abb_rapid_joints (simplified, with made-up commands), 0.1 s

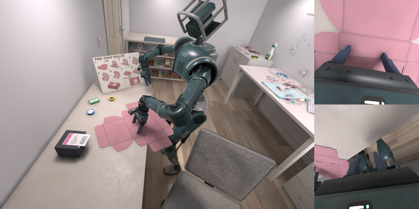R joints 54 57 -70 121 89 -85 91, 312 -174 911, -27 25 -93, -53 -84 -7, 40. L joints 69 60 -103 120 46 -69 92, 395 264 837, 27 10 -96, 34 -94 0, 89. Torso joints 442. Base. Camera 369 943 1551, -11 -79 -61, -99 6 10
T_ROB_R: MoveAbsJ [53.6,56.7,-70.2,120.7,88.6,-85.0,91.1], v10, fine, tool0;
T_ROB_R: g_MoveTo 39.8;
T_ROB_L: MoveAbsJ [68.9,60.1,-102.8,119.6,46.1,-68.9,92.1], v10, fine, tool0;
T_ROB_L: g_MoveTo 89.5;
Set_torso [441.9];
Set_base [0.0,0.0,0.0];

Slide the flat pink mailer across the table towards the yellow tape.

T_ROB_R: MoveAbsJ [57.8,46.4,-73.3,118.0,79.1,-89.1,85.7], v500, fine, tool0;
T_ROB_L: MoveAbsJ [67.5,52.5,-101.0,118.9,47.4,-73.4,98.2], v400, fine, tool0;
Set_base [-0.1,-0.1,0.0];
